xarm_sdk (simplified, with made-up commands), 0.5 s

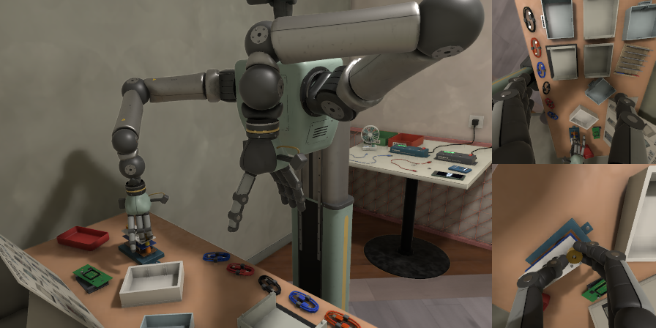R 469 -234 93, -1 0 -100, 46 89 -1, 16, tips 0 -17 144, 23 8 145, 0 17 146, -23 79 144. L 414 324 348, 1 0 -100, 100 0 1, 126, tips 0 76 145, 23 -74 147, 0 -74 147, -23 -74 147. Base. Camera 812 806 645, -57 -77 -30, -79 61 -5
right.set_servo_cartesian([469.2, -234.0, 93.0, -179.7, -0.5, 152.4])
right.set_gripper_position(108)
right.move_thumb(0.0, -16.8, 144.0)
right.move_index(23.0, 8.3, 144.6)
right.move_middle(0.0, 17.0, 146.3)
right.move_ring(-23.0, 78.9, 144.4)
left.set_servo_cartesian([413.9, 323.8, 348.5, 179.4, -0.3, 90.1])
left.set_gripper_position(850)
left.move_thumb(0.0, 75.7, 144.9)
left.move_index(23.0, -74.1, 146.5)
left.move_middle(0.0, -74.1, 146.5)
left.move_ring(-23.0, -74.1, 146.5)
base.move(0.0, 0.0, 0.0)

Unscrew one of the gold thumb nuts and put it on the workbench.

right.set_servo_cartesian([472.4, -229.4, 92.1, -180.0, -0.7, 219.2])
right.set_gripper_position(8)
right.move_thumb(0.0, 0.8, 136.0)
right.move_index(23.0, 1.4, 141.2)
right.move_middle(0.0, -2.7, 139.4)
right.move_ring(-23.0, 78.5, 144.6)
left.set_servo_cartesian([414.3, 323.4, 348.7, 179.4, -0.3, 90.1])
base.move(0.2, -0.1, 0.0)
